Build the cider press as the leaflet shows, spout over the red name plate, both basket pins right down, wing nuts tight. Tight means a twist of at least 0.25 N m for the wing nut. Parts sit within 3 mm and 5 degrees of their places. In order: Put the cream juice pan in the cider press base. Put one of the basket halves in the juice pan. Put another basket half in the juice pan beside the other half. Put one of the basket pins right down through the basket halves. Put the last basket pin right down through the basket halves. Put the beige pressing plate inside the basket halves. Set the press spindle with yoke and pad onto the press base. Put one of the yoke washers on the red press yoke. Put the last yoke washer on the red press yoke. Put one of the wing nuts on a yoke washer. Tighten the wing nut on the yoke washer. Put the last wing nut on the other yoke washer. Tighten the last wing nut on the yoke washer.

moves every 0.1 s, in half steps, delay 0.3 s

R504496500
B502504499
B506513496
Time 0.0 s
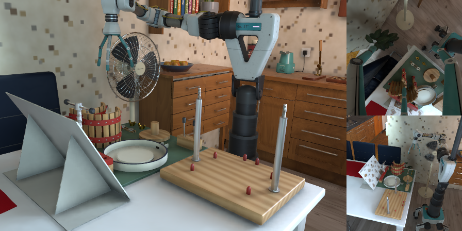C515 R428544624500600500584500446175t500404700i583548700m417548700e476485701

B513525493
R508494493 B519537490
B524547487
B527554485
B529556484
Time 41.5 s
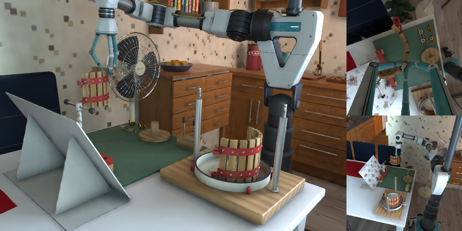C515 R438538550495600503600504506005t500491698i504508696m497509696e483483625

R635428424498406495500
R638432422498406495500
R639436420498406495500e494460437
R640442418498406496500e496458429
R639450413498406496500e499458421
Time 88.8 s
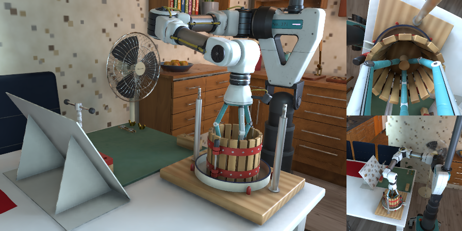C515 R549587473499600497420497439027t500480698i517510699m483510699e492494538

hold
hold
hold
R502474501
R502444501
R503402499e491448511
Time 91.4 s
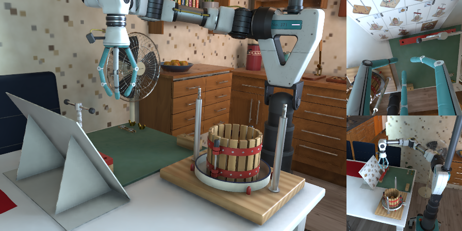C515 R455548490500600499497501600043t500472699i524514699m476514699e478478577

R391526542501576503500
R431544528501550503500
R464548514501526503500
R490534506
hold
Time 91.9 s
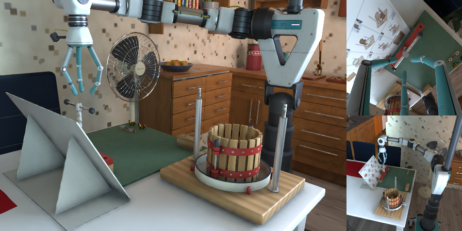C515 R425550502501600500562499578044t500471699i525514699m475514699e478480575

hold
hold
hold
hold
hold
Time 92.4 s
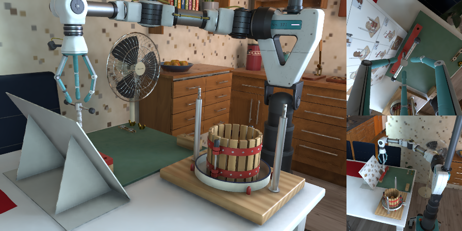C515 R422556503501600500568499574044t500471699i525514699m475514699e478484574

R504496500
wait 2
R506512501
R506530501499502502500
R506544501
R504548500
R504544500
R504538500
R504522500
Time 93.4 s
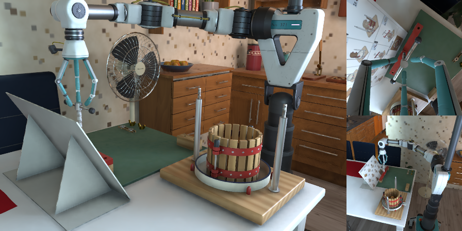C515 R422561503500600500568500573044t500471699i525514699m475514699e477485574

hold
R504500500
Rt500503500i498499500m502499500
R503498502t500505500i496498500m504498500
Rm504498500
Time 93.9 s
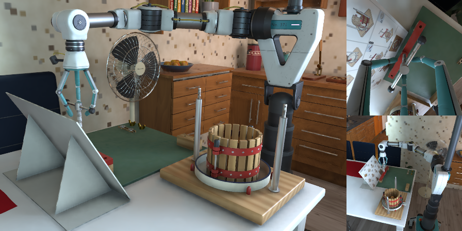C515 R423568503500600500568500573044t500471699i525514699m475514699e477489574

Rt500505500i496498500m504498500
Rt500505500i496498500m504498500
Rt500505500m504498500
Rt500505500i497498500m504498500
Rt500505500i497498500m504498500
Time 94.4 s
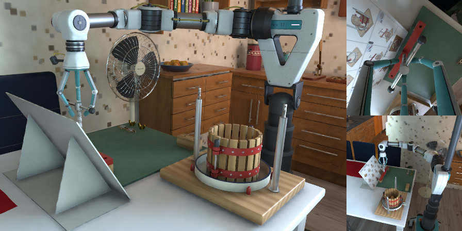C515 R423568503500600500568500573033t500478699i520512699m480511699e477489575

Rt500505500i497498500m504498500
Rt500505500i497498500m504498500
Rt500505500i497498500m504498500
Rt500505500i497498500m504498500
Rt500499500i497498500m504498500
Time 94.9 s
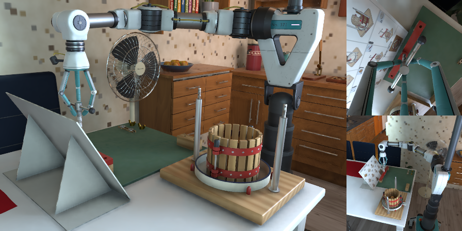C515 R423568503500600500568500573019t500486699i515509699m486508699e477489575

Ri497498500m500499500
Ri496498501
Rt500511497i490495497m511494496
Rt500526490i472485486m530483485
Rt500532485i464479478m538478478
R506494501t500530486
R506480501e501490494
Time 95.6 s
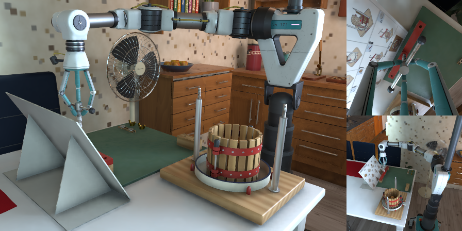C515 R422568503500600500568500573012t500487699i511506700m489506699e477489575

R506464501t500528488m537479479
R504452500t500532485i460477475m542476475
R505444498t500536482i455475471m546474470
R506450501t500539479i451473466m550471465
hold
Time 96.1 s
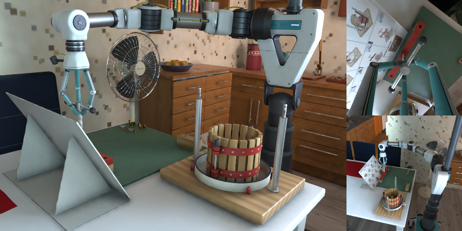C515 R423568503500600500568500573008t500491698i510506699m490506699e477488575

Rt500538480
hold
hold
hold
R506486501
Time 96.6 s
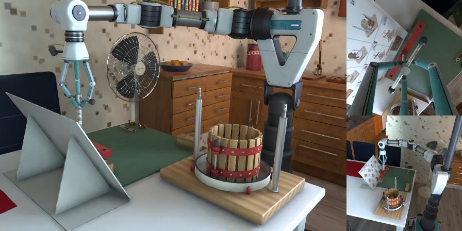C515 R422561503500600500568500573008t500492698i510506699m491506699e477484575

hold
R508486502m551472465
hold
hold
hold
